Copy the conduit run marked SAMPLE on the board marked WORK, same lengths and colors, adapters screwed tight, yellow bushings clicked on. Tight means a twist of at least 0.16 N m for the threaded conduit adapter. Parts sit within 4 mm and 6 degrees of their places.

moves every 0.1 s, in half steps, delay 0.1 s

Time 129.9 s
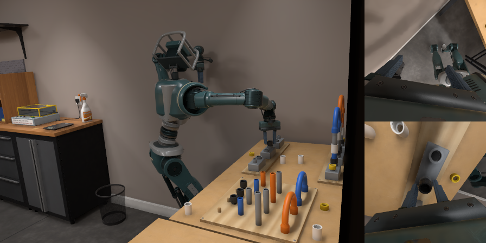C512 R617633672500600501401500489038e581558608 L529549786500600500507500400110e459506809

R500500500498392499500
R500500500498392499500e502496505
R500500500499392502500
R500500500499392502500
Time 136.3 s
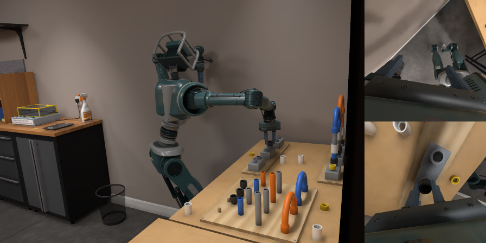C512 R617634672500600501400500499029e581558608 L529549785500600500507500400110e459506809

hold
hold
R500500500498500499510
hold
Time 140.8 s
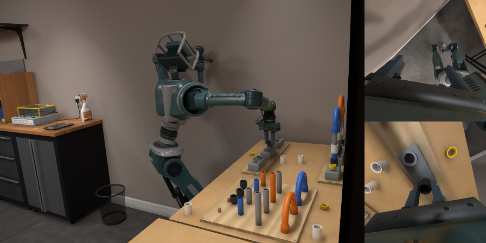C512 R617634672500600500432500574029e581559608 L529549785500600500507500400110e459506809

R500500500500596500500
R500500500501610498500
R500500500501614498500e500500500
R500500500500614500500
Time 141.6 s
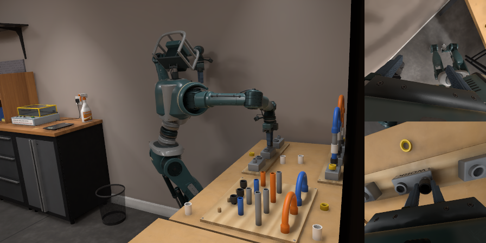C512 R617634672500600500562500578028e581558609 L529549786500600500507500400110e459506809

R500500500499614497500
R500500500499614497500
R500500500498614499500e502498501
R500500500498614499500
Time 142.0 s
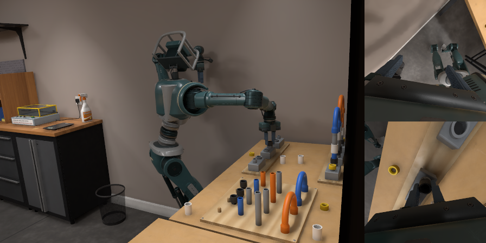C512 R617634672500600501600500508028e581559608 L529549785500600500507500400110e459506809

R500500500498614499500
R500500500498614499500e501496503 Le500502500
R500500500498614499500
R500500500498612499500
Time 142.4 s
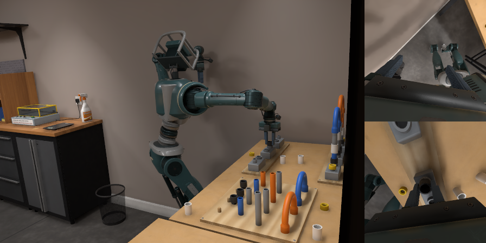C512 R617634672500600501573501432028e581558608 L529549785500600500507500400110e459506809

R500500500498612499500
R500500500498614499500e501496503 Le500502500
R500500500498614499500
R500500500498614499500
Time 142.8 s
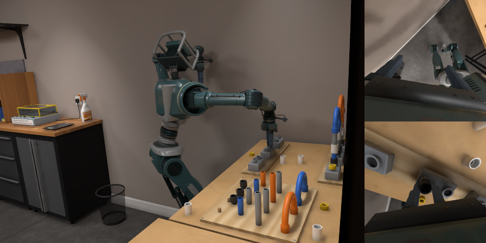C512 R617634672500600501500501400028e581558608 L529549785500600500507500400110e459506809

R500500500498614499500
R500500500498614499500e502500501
R500500500498604499500
R500500500500580500500
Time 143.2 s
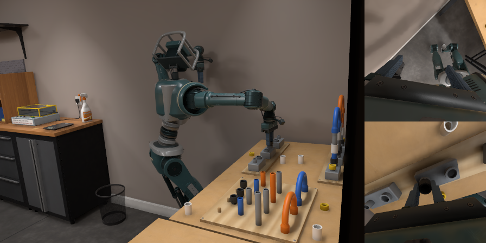C512 R617634672500600501427501432028e581559608 L529549785500600500507500400110e459506809

R500500500500552500500
R500500500499526502500
hold
hold
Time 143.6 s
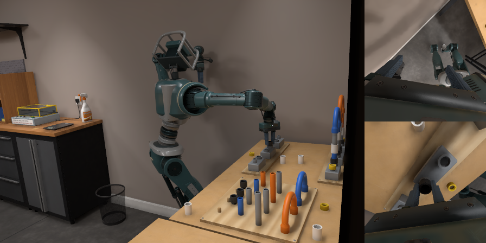C512 R617634672500600501406500466028e581559608 L529549786500600500507500400110e459506809

R500500500500502500519
hold
hold
hold
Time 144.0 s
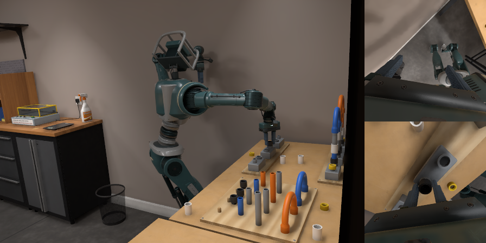C512 R617634672501600501405501467038e581559608 L529549786500600500507500400110e459506809

hold
hold
R500492500
R500470500497500501500e499480502
R493452491497494501500
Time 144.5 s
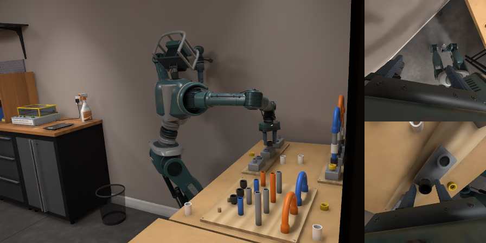C512 R617634672500600501405500468047e581559608 L529549786500600500507500400110e459506809

R481450467499480502500
R468464438500466500500
R461482423500462500500
R457496419499462502500
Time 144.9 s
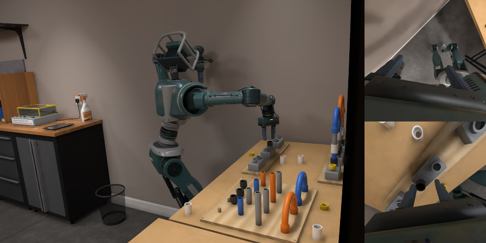C512 R613625665500600500410500456047e576555601 L529549786500600500507500400110e459506809

R455500418499462502500
R455502418499460502500
R455502416500460500500
R455502416499462502500
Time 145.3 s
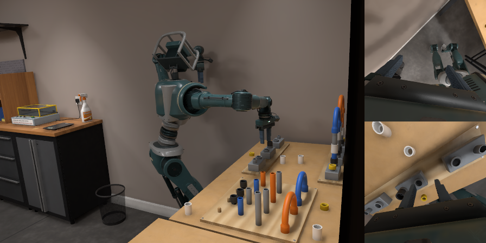C512 R604624648500600500427500432047e562557586 L529549786500600500507500400110e459506809

R457502419499462502500
R457502419499462502500
R455504418500462500500
R455502416500460500500
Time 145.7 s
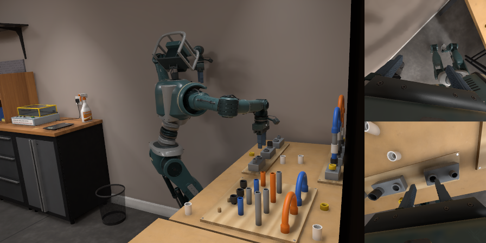C512 R595625630500600500448499414047e544560575 L529549786500600500507500400110e459506809

R457502417499460502500
R457502419499462502500e408518483
R455502418499462502500e409522490
R455502418500460500500
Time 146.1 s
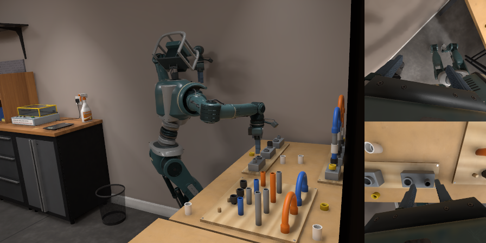C512 R586625613500600500474499403047e524563570 L529549786500600500507500400110e459506809

R455502416500460500500
R457502417499462502500
R457502417499462502500
R457502419500460500500e429504511
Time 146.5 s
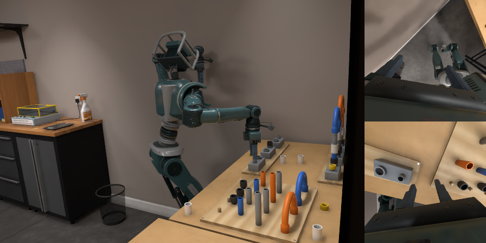C512 R576626595500600500502500400047e506566570 L529549786500600500507500400110e459506809

R455502418500460500500e435502513
R455502416499460502500e446500513
R455502416499462502500e452496513
R457502419500462500500e458498514
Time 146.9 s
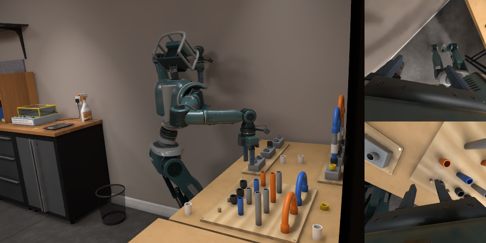C512 R567626578500600500531500405047e492566572 L529549786500600500507500400110e459506809

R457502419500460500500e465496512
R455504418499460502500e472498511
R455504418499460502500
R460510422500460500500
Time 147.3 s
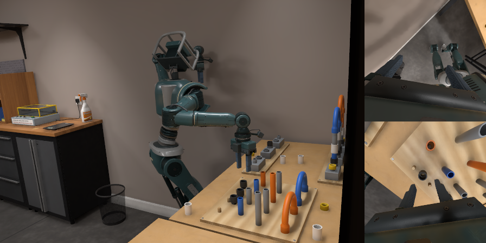C512 R558627560500600500556500417047e484565575 L529549786500600500507500400110e459506809

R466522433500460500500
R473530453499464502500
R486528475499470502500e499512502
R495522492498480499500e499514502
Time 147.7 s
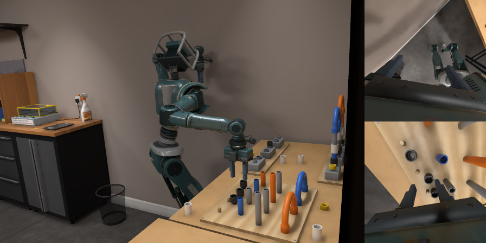C512 R551631546499600500577500436047e482565576 L529549785500600500507500400110e459506809

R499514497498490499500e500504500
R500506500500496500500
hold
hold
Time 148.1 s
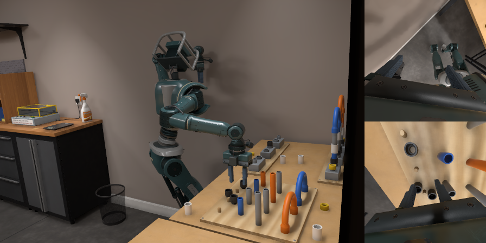C512 R550634545500600500583500444047e482566576 L529549786500600500507500400110e459506809

hold
R472496500
R449494498
R448498497
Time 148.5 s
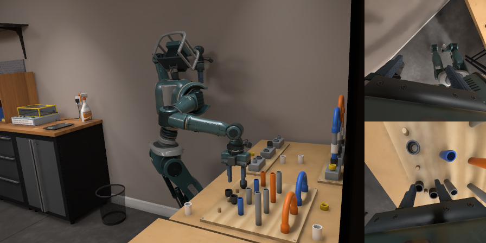C512 R547633545499600500582500443047e481566577 L530549785500600500507500400110e459506809

R466504500e475506514
R483506500
hold
R498502499
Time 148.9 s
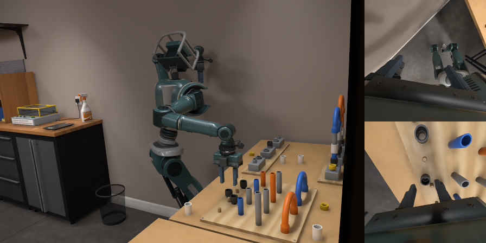C512 R540634545500600500583500444047e475566580 L529549785500600500507500400110e459506809

hold
hold
hold
R501516498501500498500e503490497
R499534497e512484492
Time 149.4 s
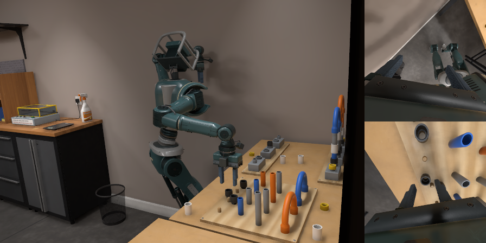C512 R540634545500600500583500443047e475566580 L529549786500600500507500400110e459506809

R499546497e514480491
R500544500e517482489
R500534500e514488492 Le499496497
R500522500e511490494
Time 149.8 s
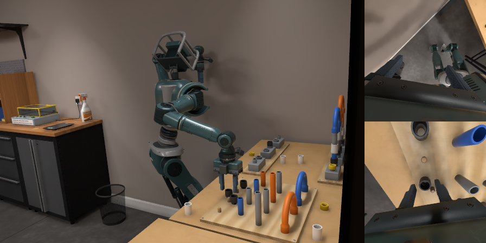C512 R540642544500600500582500443047e477562578 L529549785500600500507500400110e459506809

R500510500e505494498
hold
R500500500
hold
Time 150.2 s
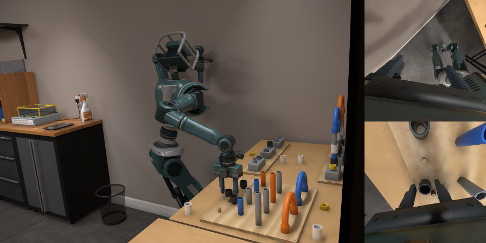C512 R540645544500600500582500443047e479561577 L529549785500600500507500400110e459506809

R500500500500500500460
R500500500500500500460
R500500500500500500460
R500500500500500500466
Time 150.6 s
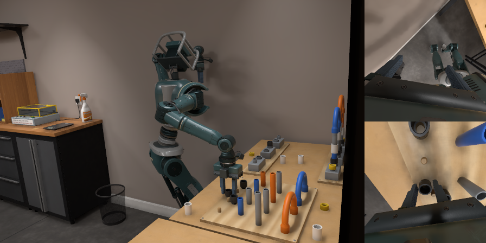C512 R540646544501600500582500443034e479561577 L529549786500600500507500400110e459506809

hold
hold
R500494500
R501472503e503466499 Le500500500
R505450508499500502500e504448500
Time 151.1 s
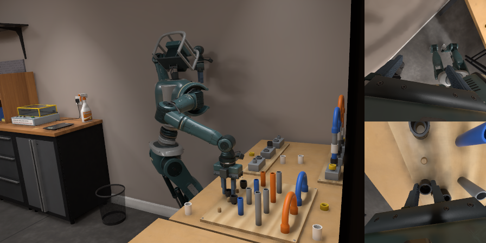C512 R540645544500600500582500443030e479561577 L529549785500600500507500400110e459506809

R524444537e502458501
R540452567
R553464585
R555476590
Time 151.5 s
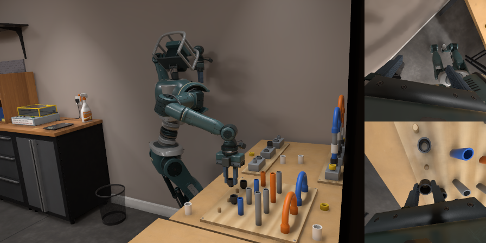C512 R544635552500600499582500443030e479552578 L529549785500600500507500400110e459505809

R556482593e526496489
R556486593e534504485
R558486593501500498500e543506483
R558488593e557504481
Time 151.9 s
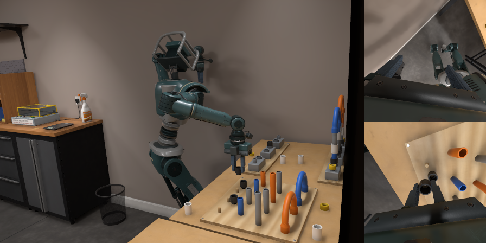C512 R556630571499600499582500443030e485550575 L529549786500600500507500400110e459506809

R558488593e566508480
R556490593e574512481
R558488593e577514483
R556490593e589514487
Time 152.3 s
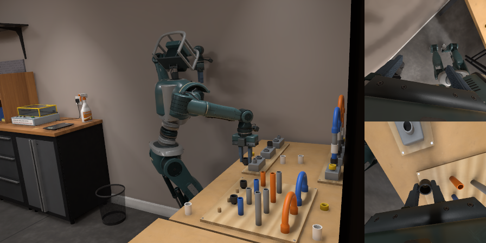C512 R568628591500600500582500443030e498552571 L529549786500600500507500400110e459506809

R556490593e594516491
R558490593e603518499
R557492595e607522507
R557490595
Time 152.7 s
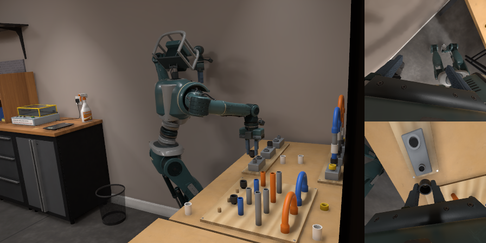C512 R580626611500600500583500444030e518555569 L529549785500600500507500400110e459506809

R556492593
R556492593
R556494593
R556496593
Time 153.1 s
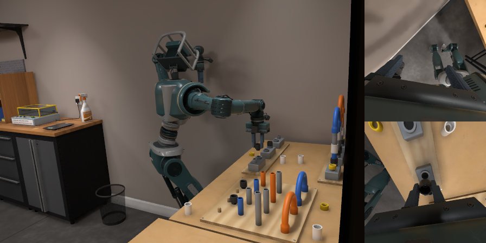C512 R591624630499600500582500443030e542559575 L529549785500600500507500400110e459506809

R551504584
R545510573
R531516548
R516518525
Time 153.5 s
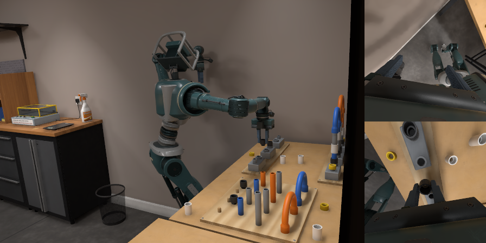C512 R602624648499600500583501444030e561563586 L529549786500600500507500400110e459506809

R505514508e510496508
hold
R500502500
hold
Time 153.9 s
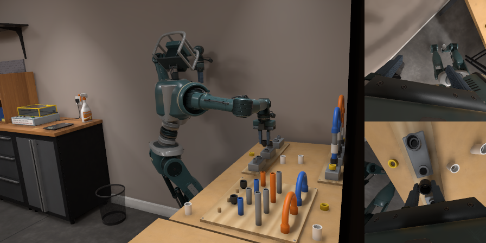C512 R604627652500600500583500444030e564563588 L529549785500600500507500400110e459506809

hold
hold
R508508512
R515516521
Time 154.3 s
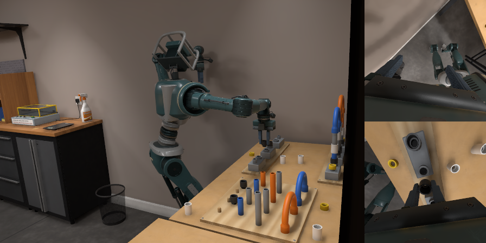C512 R604627652500600500583500444030e564563588 L529549785500600500507500400110e459506809

R517518524
R514516520
R508512512
R504510506501500498500
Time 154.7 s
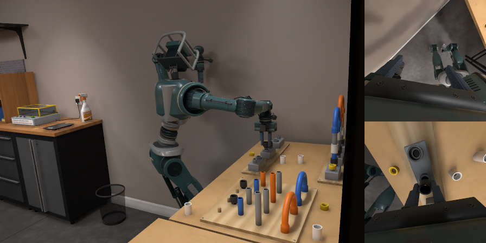C512 R607631657499600500583500444030e568565592 L529549786500600500507500400110e459506809

R501514503
R499518502
R500514500
hold
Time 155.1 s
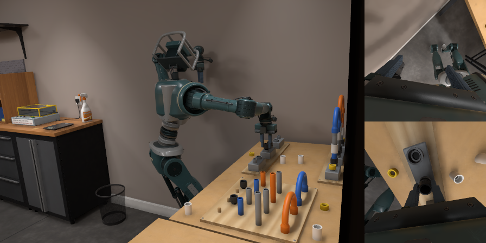C512 R608634657500600500582500443030e569566593 L529549785500600500507500400110e459506809

hold
R500504500500542500500
R500504500500584500500
R500504500500602500500
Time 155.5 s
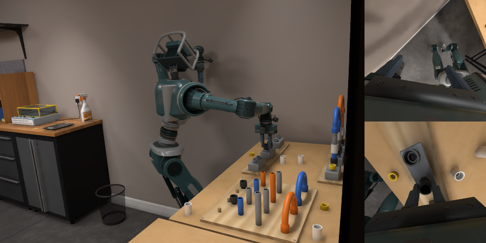C512 R608634657500600500570500428030e569566593 L529549785500600500507500400110e459506809

R500504500500604500500
R500504500500604500500
R500504500498604499500e502496501
R500502500498604499500
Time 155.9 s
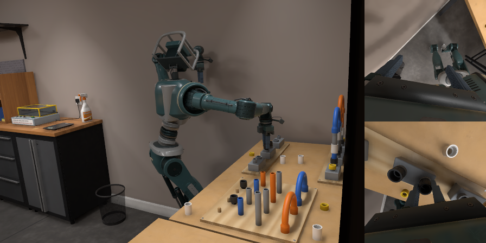C512 R608634657500600500503500400030e569567593 L529549785500600500507500400110e459506809

R500502500498606499500
R500500500498606499500
R500500500498604499500
R500498500498604499500
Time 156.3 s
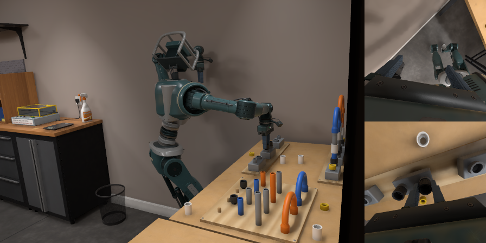C512 R608634657500600500434500425030e569567593 L529549785500600500507500400110e459506809

R500496500500604500500
R500496500500604500500
R499494502500596500500e502492501
R500494500500562500500
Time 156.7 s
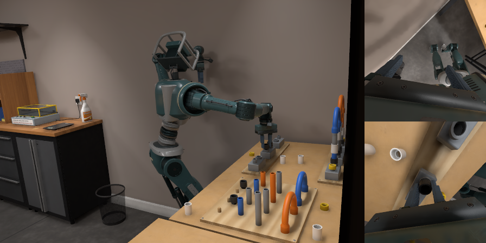C512 R608634657500600500400500490030e569568593 L529549785500600500507500400110e459506809

hold
hold
hold
R500500500
hold
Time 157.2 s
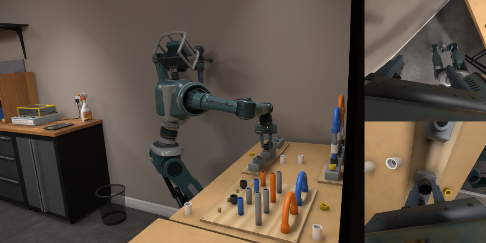C512 R608634657499600500400499509030e569567593 L529549785500600500507500400110e459506809

hold
hold
R500500500500500500510
R500500500500500500509
hold
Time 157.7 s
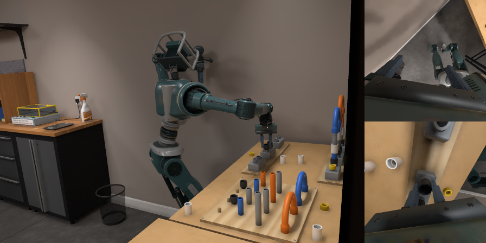C512 R608634657500600500400499509034e569567593 L529549785500600500507500400110e459506809

R498500499
R498500499500484500500
R500496500500444500500
R502496501500408500500
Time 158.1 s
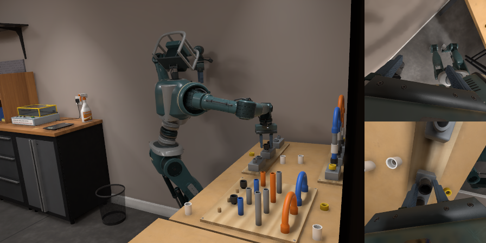C512 R607634657500600500400500505039e569567593 L529549786500600500507500400110e459506809

R502498501500394500500
R500500500500392500500
R500500500500392500500
R500500500500392500500e502492501
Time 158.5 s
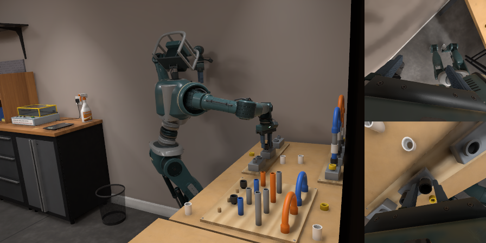C512 R608633657500600500421500438039e569567593 L529549786500600500507500400110e459506809

R500500500500392500500
R500500500500392500500
R498500499499392502500
R500500500499392502500
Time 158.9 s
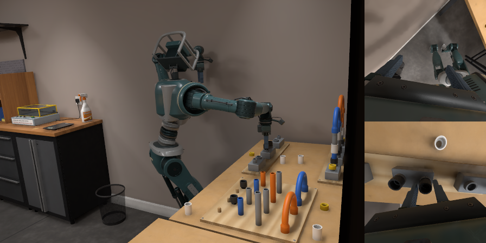C512 R608633657500600500488500401039e569566593 L529549786500600500507500400110e459506809

R500500500500390500500
R500500500500390500500
R500500500500392500500e502490501
R500500500501392503500
